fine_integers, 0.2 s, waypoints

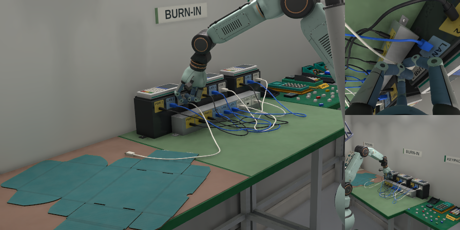R 584 134 906, 37 0 -93, 93 -1 37, 9, tips 0 15 114, 10 4 132, -11 3 132. Base. Camera -580 1333 1338, 69 -67 -27, -70 -71 -6
58352,13446,90550,20185,20049,3874,890,0,1459,11425,1049,366,13184,-1117,326,13197,0,0,0

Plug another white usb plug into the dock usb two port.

57237,14793,92651,20145,20068,3823,2049,0,-1541,13225,1715,1094,13394,-1617,1127,13397,14,67,0
